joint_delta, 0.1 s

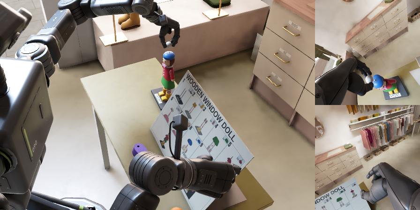R joints 84 50 -58 111 -121 66 -81, 571 -130 375, 28 70 -65, 93 -37 0, 24, tips 15 20 124, 15 74 125, 6 43 74, -10 40 66, -21 39 60. L joints 99 84 -78 106 65 -84 53, 457 498 293, 0 0 -100, -84 -55 0, 18, tips 15 -28 124, 24 -61 126, 6 -62 126, -10 -43 56, -22 -42 51. Torso joints 246. Base. Camera 424 -565 982, -1 72 -70, 100 2 1

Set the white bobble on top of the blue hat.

R503500501500501502500501t500500500i500500500m500500500l500500500 L511500473508496511515485t501491498i499505499m500504499r499500501l500500500 T499 B500500500
